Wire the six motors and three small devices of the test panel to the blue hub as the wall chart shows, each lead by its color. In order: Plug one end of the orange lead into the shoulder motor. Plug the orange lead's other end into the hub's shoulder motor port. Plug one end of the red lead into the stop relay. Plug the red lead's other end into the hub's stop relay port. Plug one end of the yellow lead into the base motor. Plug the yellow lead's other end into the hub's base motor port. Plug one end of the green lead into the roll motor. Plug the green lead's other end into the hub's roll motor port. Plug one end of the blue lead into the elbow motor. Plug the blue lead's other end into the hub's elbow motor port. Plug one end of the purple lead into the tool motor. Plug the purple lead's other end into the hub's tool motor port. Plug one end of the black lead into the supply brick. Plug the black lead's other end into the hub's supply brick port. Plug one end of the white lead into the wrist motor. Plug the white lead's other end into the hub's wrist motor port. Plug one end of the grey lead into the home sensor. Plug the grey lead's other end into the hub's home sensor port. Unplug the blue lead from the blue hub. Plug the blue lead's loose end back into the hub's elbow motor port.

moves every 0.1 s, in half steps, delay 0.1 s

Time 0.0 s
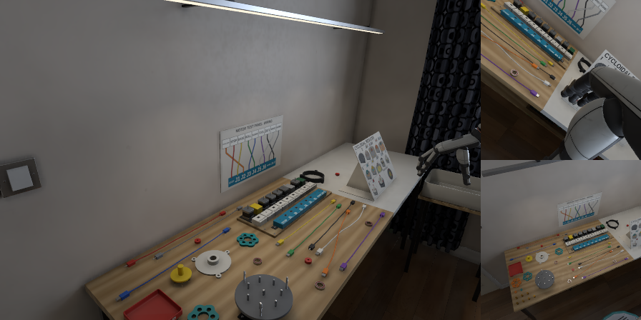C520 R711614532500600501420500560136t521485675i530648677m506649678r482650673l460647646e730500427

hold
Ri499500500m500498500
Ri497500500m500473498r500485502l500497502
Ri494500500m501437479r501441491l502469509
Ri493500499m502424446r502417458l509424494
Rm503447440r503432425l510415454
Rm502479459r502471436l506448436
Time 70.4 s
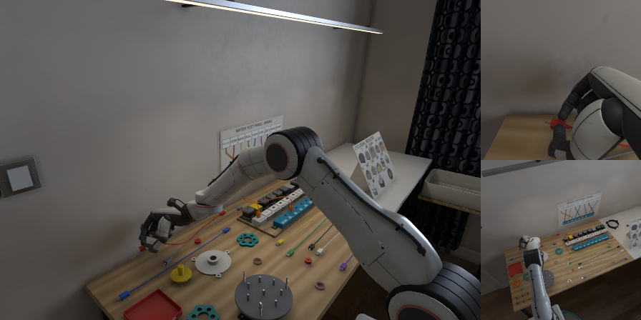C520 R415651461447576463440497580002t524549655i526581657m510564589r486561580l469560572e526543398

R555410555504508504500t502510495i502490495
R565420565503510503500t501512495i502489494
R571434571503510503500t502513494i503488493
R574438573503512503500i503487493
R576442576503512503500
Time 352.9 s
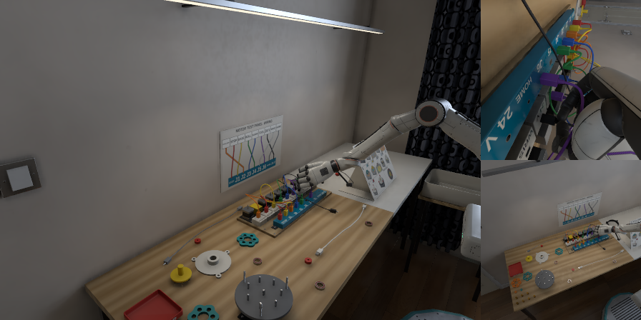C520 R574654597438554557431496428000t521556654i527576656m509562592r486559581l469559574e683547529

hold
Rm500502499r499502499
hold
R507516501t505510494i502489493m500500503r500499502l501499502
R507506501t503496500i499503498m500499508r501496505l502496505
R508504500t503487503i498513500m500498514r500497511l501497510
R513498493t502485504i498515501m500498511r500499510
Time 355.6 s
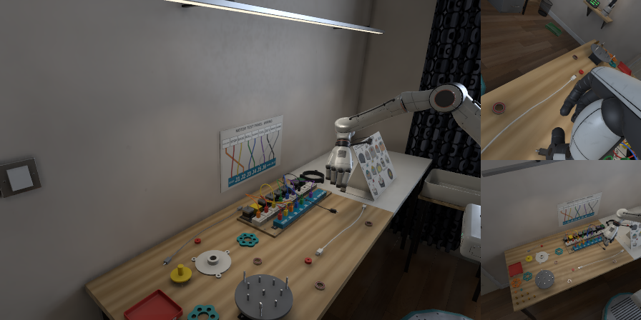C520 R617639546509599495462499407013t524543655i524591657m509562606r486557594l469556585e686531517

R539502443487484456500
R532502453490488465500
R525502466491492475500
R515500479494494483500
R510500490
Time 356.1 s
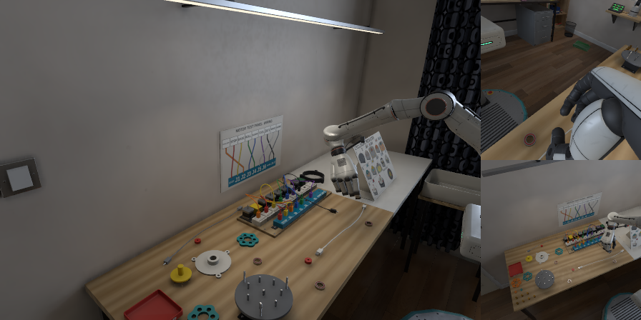C520 R627639533541591488473500404013t524543655i524591657m509562606r486557594l469556585e677537515

R504500496
hold
hold
B501500500
B510499500
B525498500
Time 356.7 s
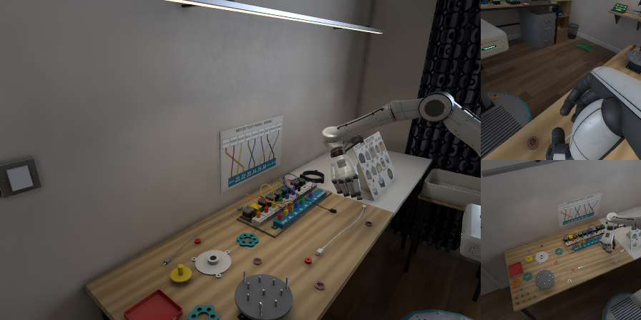C520 R627639532543590488474500403013t524543655i524591657m509562606r486557594l469556585e676538515

B539497500
B545497500
B543497500
B532497500
B516498500
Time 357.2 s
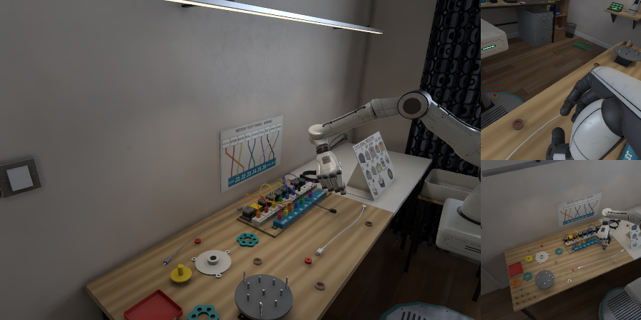C520 R613639545543589488474499403013t524543655i524591657m509562606r486557594l469556585e661539528

hold
hold
hold
hold
hold
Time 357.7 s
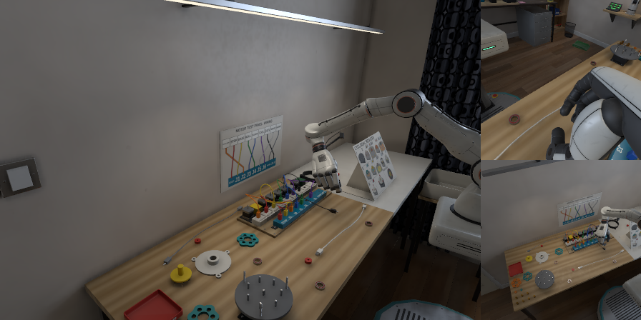C520 R610638547543590488474500403013t524543655i524591657m509562606r486557594l469556585e659538530

hold
R496516507
R487540516
R478564526499500499500
R471576530500500500500
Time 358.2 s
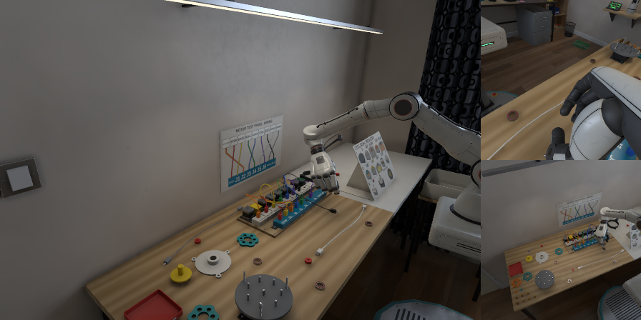C520 R609643549543589488474499403013t524543655i524591657m509562606r486557594l469556585e657543532

R472576529
R478562523503500503500
R485544519
R490528513
R494512506
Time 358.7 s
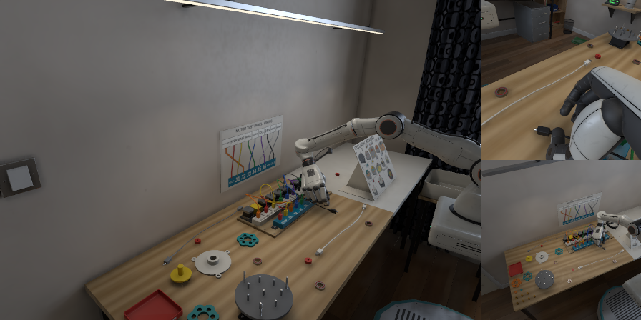C520 R602661556543589487473499404013t524543655i524591657m509562606r486557594l469556585e651563538

hold
hold
R503498500
R503498500501500501500
hold
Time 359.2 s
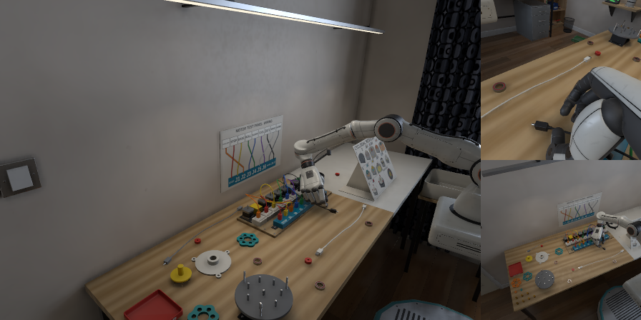C520 R601662557543590488474500404013t524543655i524591657m509562606r486557594l469556585e650565538

R506498497501498504500
R514500494503496511500
R524502493503496517500
R530504492505496521500
R530508492505494521500
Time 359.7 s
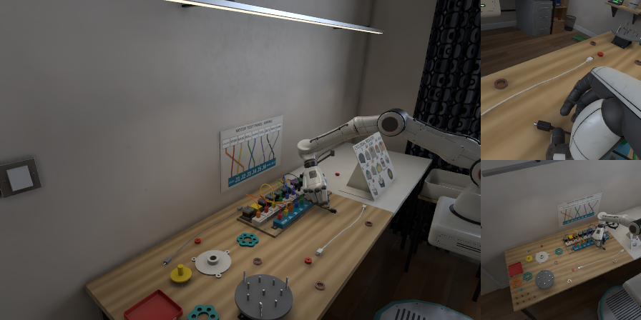C520 R602663557538592490475500403013t524543655i524591657m509562606r486557594l469556585e653557537

R527512493505494518500
R520518494504496513500
R510522498
R503520500
R500516500
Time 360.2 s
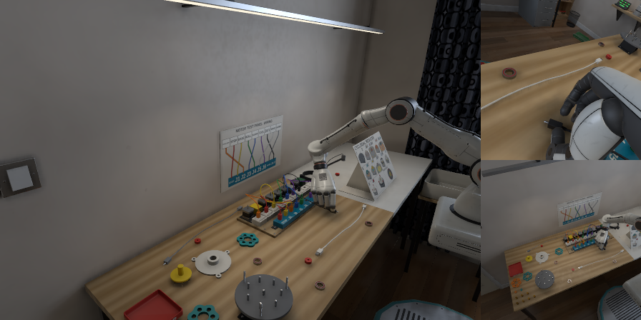C520 R608668555524597496479501402013t524543655i524591657m509562606r486557594l469556585e657547536

R501508499
hold
hold
hold
R500498500498498493500
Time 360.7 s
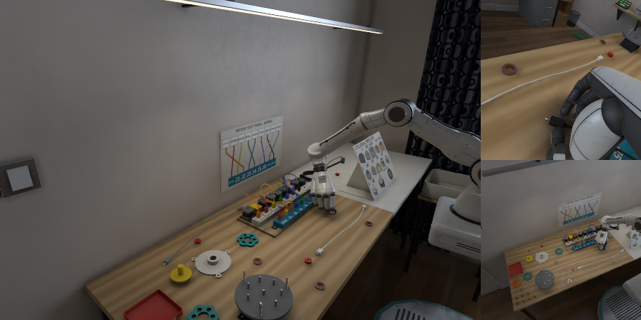C520 R608670555524597496480501402013t524543655i524591657m509562606r486557594l469556585e656549537

R499498499497494486500
R497502497495492482500
R497502497495492482500
R500500497498494487500
R501498499
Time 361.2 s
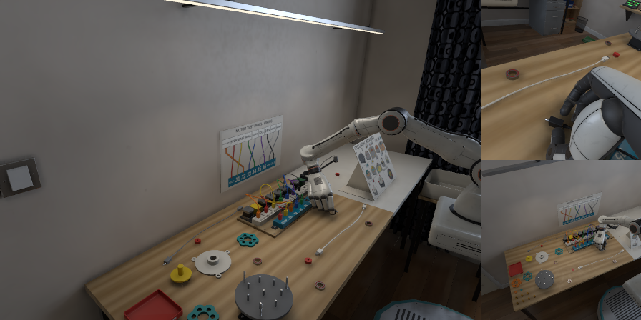C520 R608670555537593494485500401013t524543655i524591657m509562606r486557594l469556585e652557537

R503498500500500500500
hold
Rt500501500i500497500
Rt500504500i501495500
R501498499i501494500
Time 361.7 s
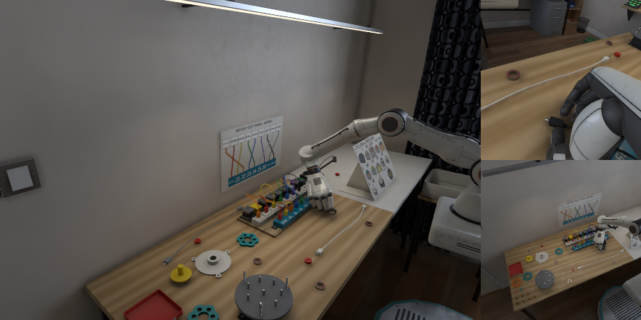C520 R608670555538593494485500401013t524543655i524591657m509562606r486557594l469556585e651558537

Rt500504500i501494499
Ri500494500
Rt500502500i500495500
Rt500503500i501495500
Rt500504500i501494499
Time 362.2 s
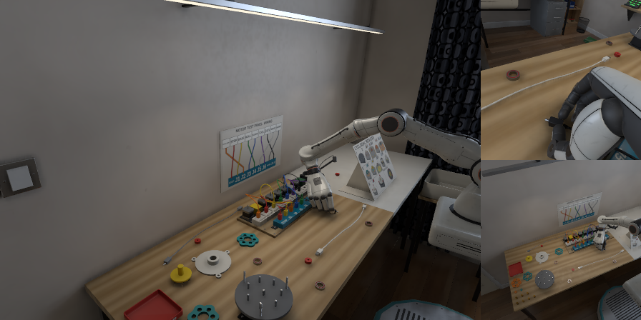C520 R608670555538593494485500401003t525548655i525583657m509562606r486557594l469556585e651558537

Rt500504500i501494500
Rt500503498i500496498m500500498r500500499l501500499
Rt501508495i501492494m500499495r500500496l501500496
Rt502513493i502488492
Rm500500495r500500496l501501496
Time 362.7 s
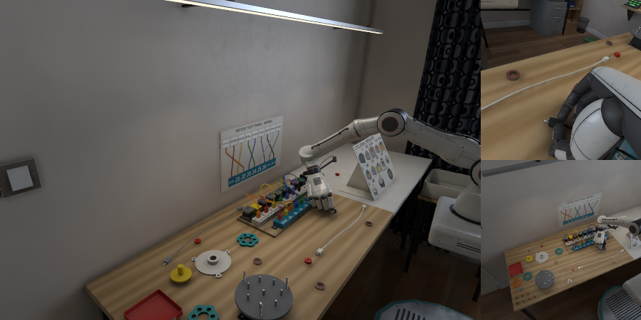C520 R608670555538593494485500401000t524550654i526579657m509561602r486557591l470556582e651558537

R501490499t502513494i503487493m500500495r500500496l501501496
R501478499r500500496
R501468499i502487493m500500496r500501496l500501497
R503468500t502513495m500500496r500501496l500501497
R501478501m500500496r500501496l500501497
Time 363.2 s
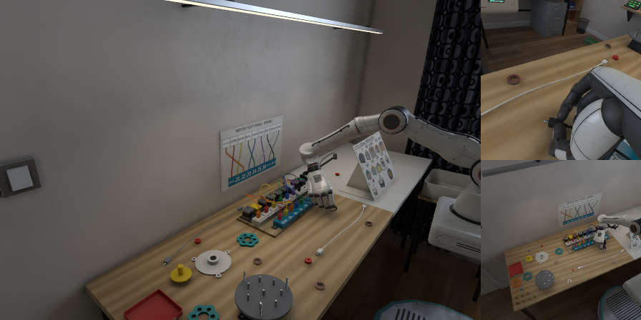C520 R608666555537593494485500401000t524550654i526579657m509562595r486558585l470557577e652556536

Rm500501496r499501496l500501497
R501500499
Rm500502498r499502498l500501498
R501496499
R501482501500506508500
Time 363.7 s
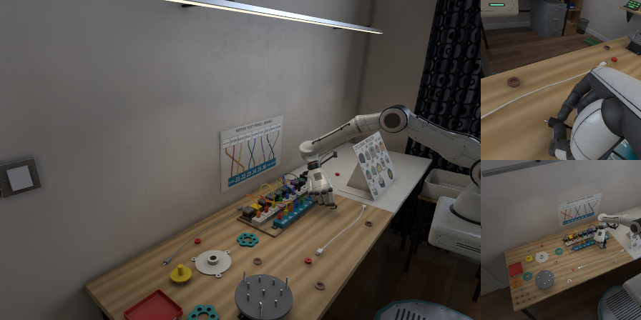C520 R608664555538593494485500401000t524550654i526579657m509563590r486559580l469559573e652554536

R501464501500512520500m500501499r500502499
R503442503500520531500
R503426503501526540500
R501416504503530545500
R499412504508532547500
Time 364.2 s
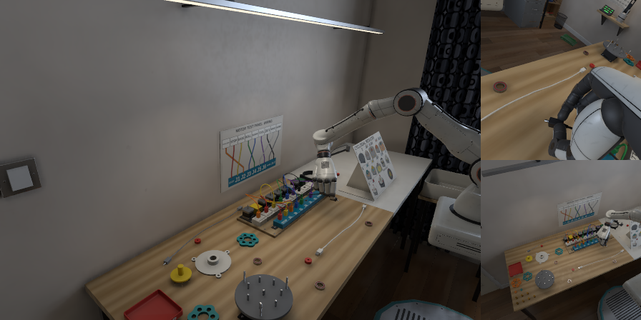C520 R606651555512599491470495405000t524550654i526579657m509564589r486561579l469559572e663537534

R496412504512532545500
R494410506518530545500
R494408506522530544500
R493408504523530542500
R493410504527528541500
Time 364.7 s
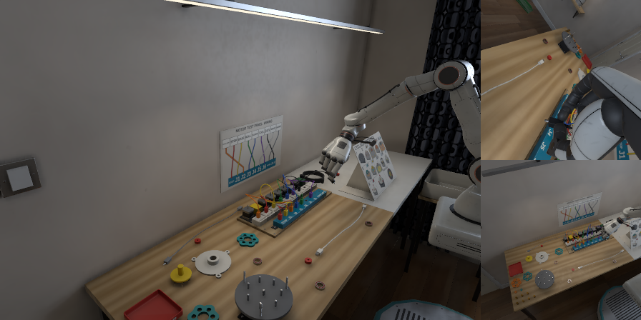C520 R602627558470595510446492416000t524550654i526579657m509564589r486561579l469559572e687511519

R494416509530528538500
R503438523532528533500
R516466538529528528500
R523490548526528522500
R525500552524526518500
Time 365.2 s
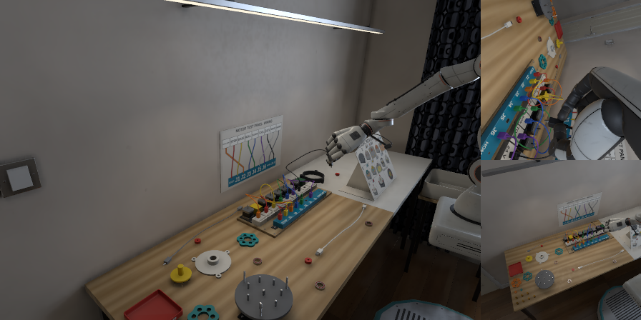C520 R602610566451575544428493431000t524550654i526579657m509564589r486561579l469559572e704501498

R525506555524524515500
R525508555523524514500
R526510553523522511500
R526520548521520510500
R517556520514514508500
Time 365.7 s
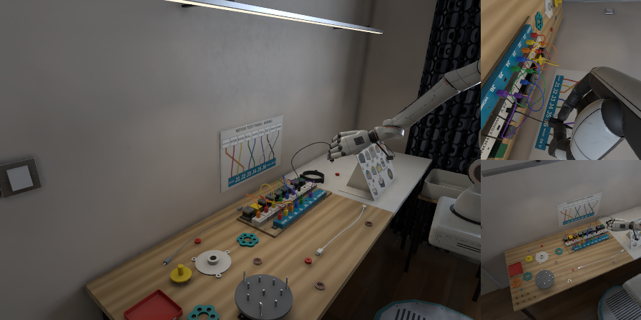C520 R609611582455557569415495448000t524550654i526579657m509564589r486561579l469559572e707500497

R508594489
R501614473504502501500
R494614480
R476592522503502500500
R459564566501500499500
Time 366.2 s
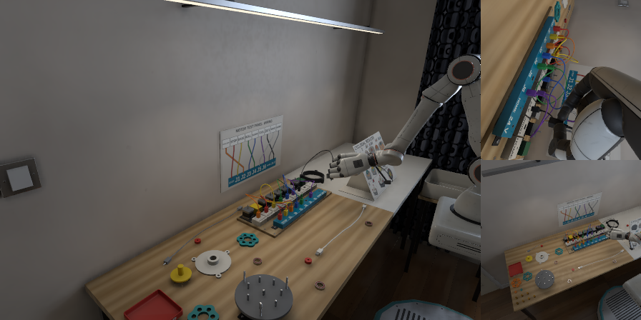C520 R610637581458553574412496452000t524550654i526579657m509564589r486561579l469559572e694507513

R460552567
R474552547500498500500
R486542526
R493528513
R499514504
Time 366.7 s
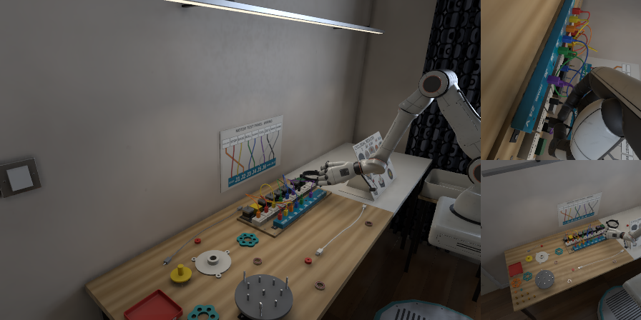C520 R602651595458552574412497452000t524550654i526579657m509564589r486561579l469559572e682520530

hold
hold
hold
R501502499501500501500
R501508499503500503500
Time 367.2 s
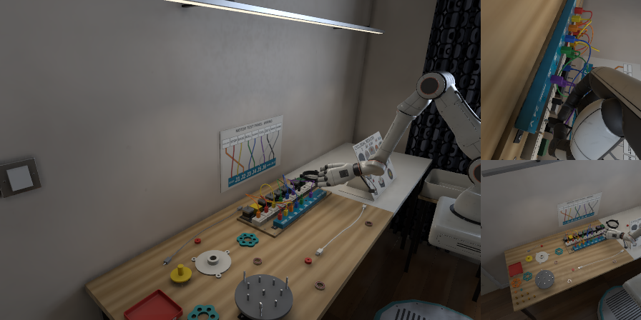C520 R601652595457552574412496452000t524550654i526579657m509564589r486561579l469559572e682522532

R501512499503500503500
R500512500503500503500
R503510500
R501506499
R501504499
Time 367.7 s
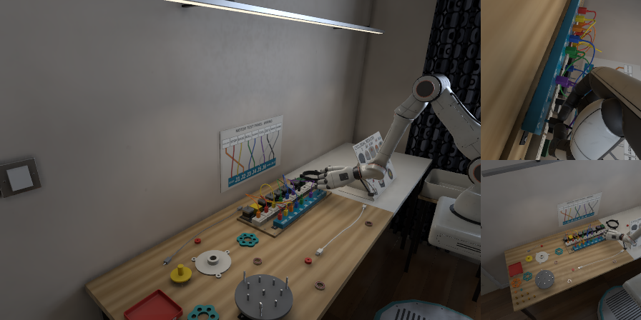C520 R601655595457550575412496452000t524550654i526579657m509564589r486561579l469559572e680525534

R501504499
hold
R501502499
hold
hold
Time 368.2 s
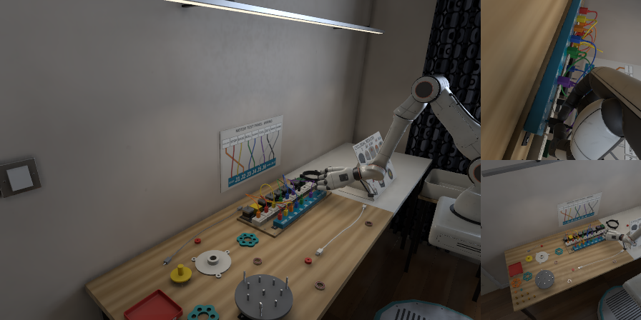C520 R601656595456550575412496452000t524550654i526579657m509564589r486561579l469559572e679525535

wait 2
R503502500
R503504500
R501504499
R501504499
hold
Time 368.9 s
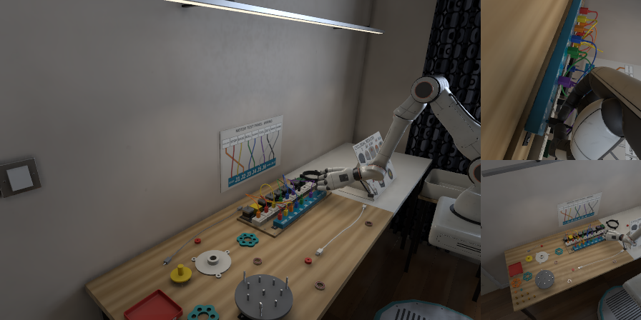C520 R601657595456550575412496452000t524551654i526579657m509564589r486561579l469559572e679526535

R503504500
R503506500
hold
R501506499
hold
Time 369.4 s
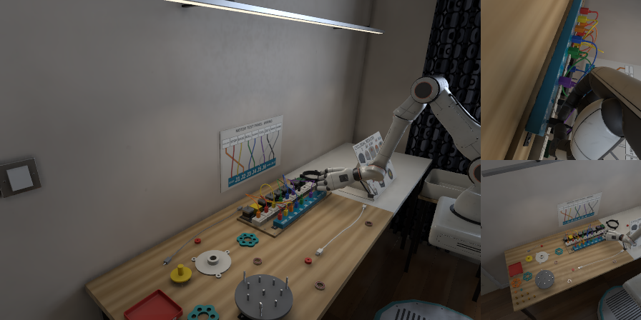C520 R601657595456549575412496452000t524551654i526579657m509564589r486561579l469559572e679526536

hold
hold
R503500500t502506498i501493497
R503496500t501500500i500499500
R503494500t500499500i500501500
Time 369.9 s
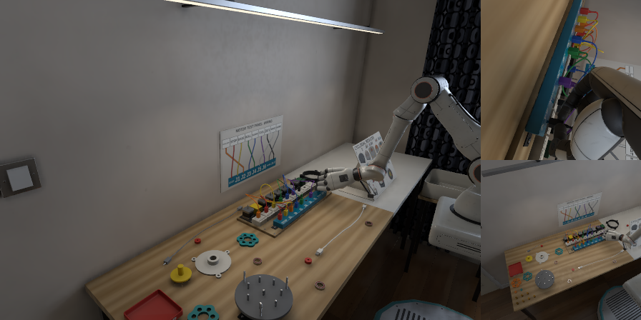C520 R601657595457550575412496452000t524550654i526579657m509564589r486561579l469559572e679526536

R500494500t500498500i500502500
R500488500t500498499i500502499
R500480503500502500500t500497499i500503499
R499478504
R497482506499504499500t500500501i499503500m500498507r500500504l500499502
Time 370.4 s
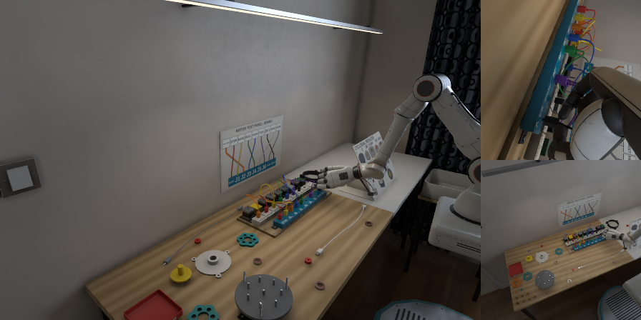C520 R601655596457550575412496453005t524547654i526582657m509564589r486561579l469559572e680524534

R499488504t500502501m500499508r500499506l501497508
Rm500500508r500495507l500498505
Rm500501506r500497508l502497505
Rm500500503r500500505l501498504
Rt500503500i500497500m500499507r500500506l501499506
